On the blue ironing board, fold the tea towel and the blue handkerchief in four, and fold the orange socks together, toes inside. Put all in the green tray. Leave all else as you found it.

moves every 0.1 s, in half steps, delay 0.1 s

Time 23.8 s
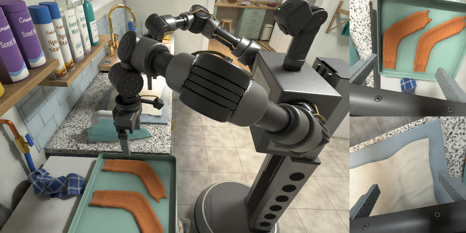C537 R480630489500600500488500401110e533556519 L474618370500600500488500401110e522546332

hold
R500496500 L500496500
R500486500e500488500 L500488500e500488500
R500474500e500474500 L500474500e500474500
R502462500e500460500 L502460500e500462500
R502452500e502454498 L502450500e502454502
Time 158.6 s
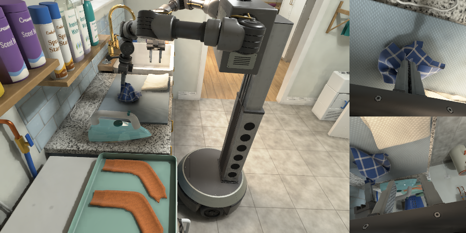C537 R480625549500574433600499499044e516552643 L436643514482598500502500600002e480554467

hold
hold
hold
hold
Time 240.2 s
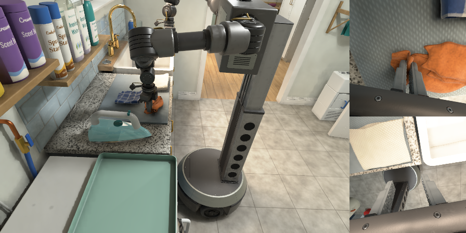C537 R498618596500599483502517599050e535531653 L477667481502600504536496593007e478561429

L502450518500494500500
L502434536498476500500
L505440547496456500500
L506458557494438501500
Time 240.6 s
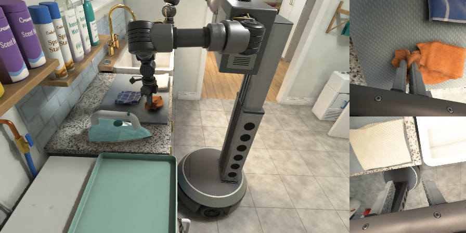C537 R498618596500599483502517599050e535531653 L477658485501600503525496597007e478555431

L505480565494430501500
L504504571496442500500
L505520569498462500500
L505530563
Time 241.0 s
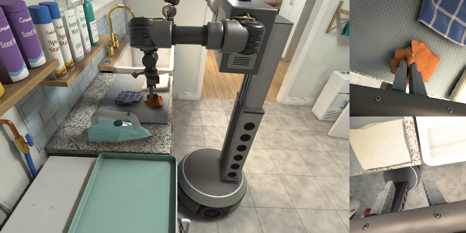C537 R498618596500599483502517599050e535531653 L478655498500600500484500599007e477555444

L506530553
L502520532
hold
L500500500
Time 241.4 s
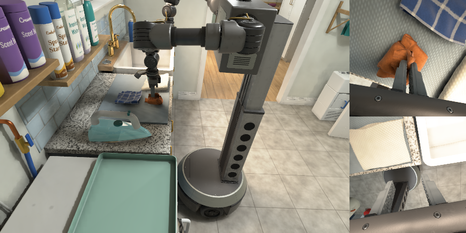C537 R498618597500599483502517599050e535531653 L479660508500600500480500598007e478561455

L500500498500498500500
Le500494504
L500500500
hold
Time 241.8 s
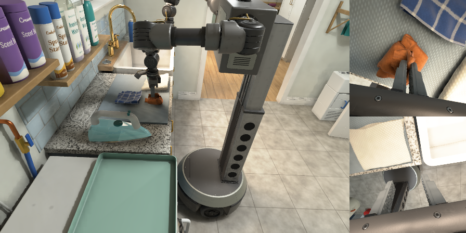C537 R498618596500599483502517599050e535531653 L479660507500600500479501598007e478561455

hold
L500498502500500500516
L501494506500500500523
L502490516
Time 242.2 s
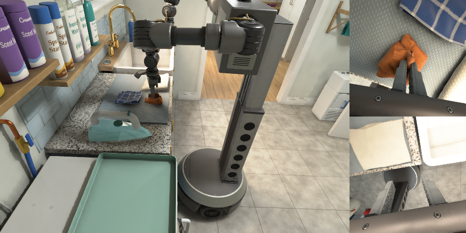C537 R498618596500599483502517599050e535531653 L479660508500600499479501598010e478560455

L503486525
L503474530
L497460528
L475446511502504502500
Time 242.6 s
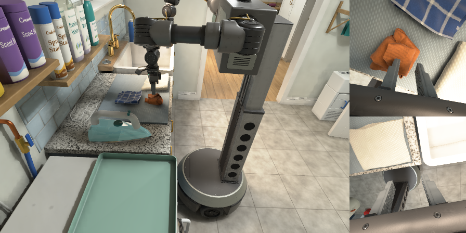C537 R498618596500599483502517599050e535531653 L479656513500600499479501598030e478558459

L445442488502508504500
L415452465499512506500
L399470453499516508516
L391482448499518508500
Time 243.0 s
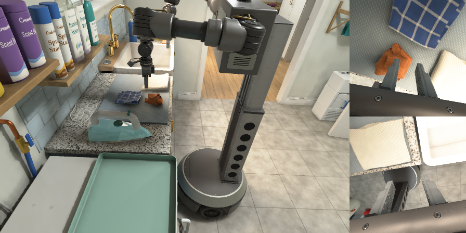C537 R498618596500599483502517599050e535531653 L467645510497600500485500599030e478550457

L389482448499516508500e499474476
L397482451499514508500
L406482456499514508500
L429488466499512506500
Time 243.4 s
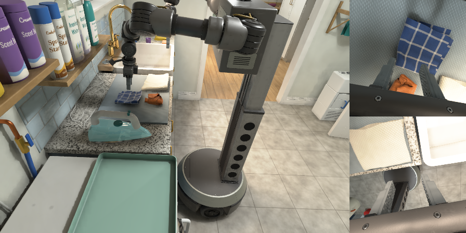C537 R498618596500599483502517599050e535531653 L445642499492600500497500600046e478545452

L452492477
L477496487500504504500
hold
hold
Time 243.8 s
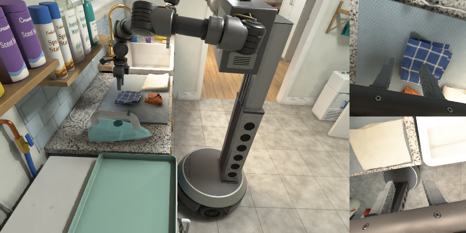C537 R498618596500599483502517599050e535531653 L436640495489599500502500600046e478545451

hold
L508526505501498494500
L517556508501498490500
L525588513502498486500
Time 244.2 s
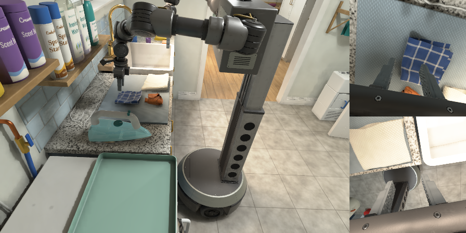C537 R498618596500599483502517599050e535531653 L437644496492600500501500600046e478546452

L527600515502498486500
L521592512499498490500
L511572505
L504548502500500498500
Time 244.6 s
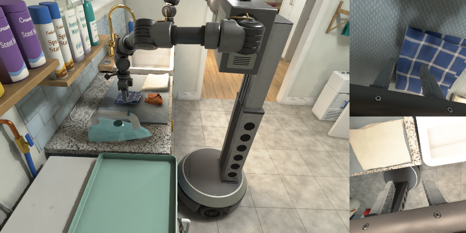C537 R498618596500599483502517599050e535531653 L442662498500600500500500600046e478560458

L502532500
L500516498
hold
hold
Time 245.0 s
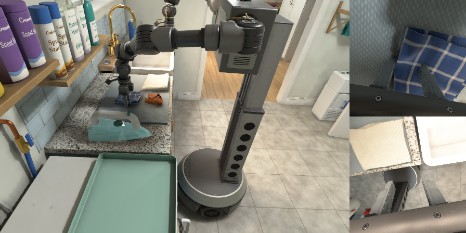C537 R498618596500599483502517599050e535531653 L442668498501600501500499600046e480566461

L500504500
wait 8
L500506500
hold
hold
hold
L500506498500498500460
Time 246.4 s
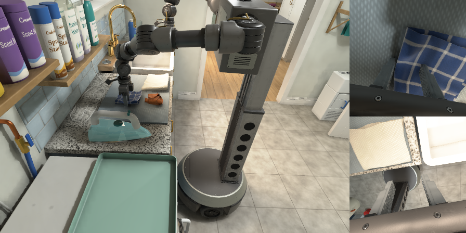C537 R498618596500599483502517599050e535531653 L442668498500600501500499600045e480566460

L500506498498498500460
L500506498498500500460
L500506498498500500490
L500508498500500500492
